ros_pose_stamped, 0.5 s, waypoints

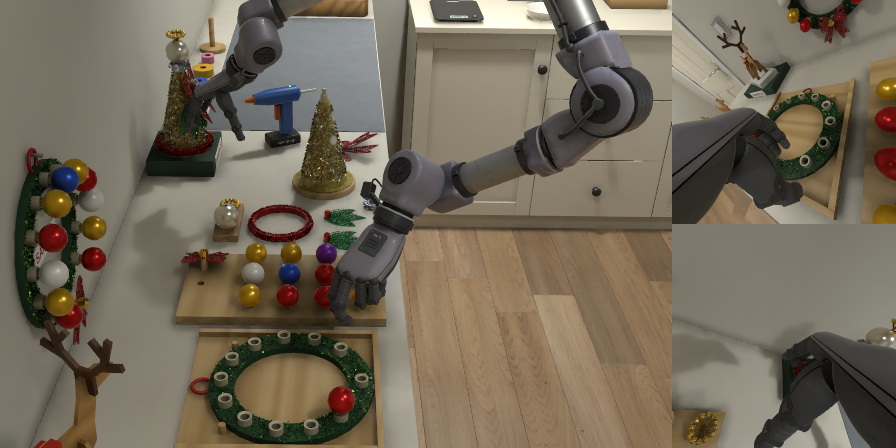R 615 95 164, 0 0 -100, 100 0 0, 96, tips 15 -12 123, 26 105 124, 5 106 125, -16 106 122, -40 102 103. L 154 463 101, 0 1 -100, -34 -94 -1, 48, tips 15 -15 124, 23 -79 125, 5 -78 125, -11 -41 66, -27 -38 59. Base. Camera -259 1549 935, 33 -80 -51, -92 -39 1
right_pose: {position: {x: 0.6151, y: 0.0952, z: 0.1638}, orientation: {x: 0.707, y: 0.707, z: 0.000, w: 0.000}}
right_gripper: {position: 0.0960}
right_thumb: {thumb_x: 0.0150, thumb_y: -0.0120, thumb_z: 0.1231}
right_index: {index_x: 0.0259, index_y: 0.1054, index_z: 0.1244}
right_middle: {middle_x: 0.0050, middle_y: 0.1063, middle_z: 0.1253}
right_ring: {ring_x: -0.0161, ring_y: 0.1062, ring_z: 0.1217}
right_little: {little_x: -0.0397, little_y: 0.1020, little_z: 0.1032}
left_pose: {position: {x: 0.1537, y: 0.4632, z: 0.1006}, orientation: {x: -0.985, y: 0.174, z: 0.000, w: 0.004}}
left_gripper: {position: 0.0485}
left_thumb: {thumb_x: 0.0149, thumb_y: -0.0150, thumb_z: 0.1244}
left_index: {index_x: 0.0234, index_y: -0.0788, index_z: 0.1255}
left_middle: {middle_x: 0.0050, middle_y: -0.0782, middle_z: 0.1252}
left_ring: {ring_x: -0.0114, ring_y: -0.0405, ring_z: 0.0655}
left_little: {little_x: -0.0271, little_y: -0.0380, little_z: 0.0590}
base: {forward: 0.0000, left: 0.0000, turn_left: 0.000}

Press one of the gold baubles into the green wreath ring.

right_pose: {position: {x: 0.6152, y: 0.0954, z: 0.1638}, orientation: {x: 0.707, y: 0.707, z: 0.000, w: 0.000}}
left_pose: {position: {x: 0.1823, y: 0.3549, z: 0.0943}, orientation: {x: -0.985, y: 0.175, z: 0.000, w: 0.002}}
left_gripper: {position: 0.0483}
left_thumb: {thumb_x: 0.0150, thumb_y: -0.0150, thumb_z: 0.1244}
left_index: {index_x: 0.0238, index_y: -0.0788, index_z: 0.1255}
left_middle: {middle_x: 0.0050, middle_y: -0.0777, middle_z: 0.1252}
left_ring: {ring_x: -0.0116, ring_y: -0.0408, ring_z: 0.0654}
left_little: {little_x: -0.0275, little_y: -0.0382, little_z: 0.0593}
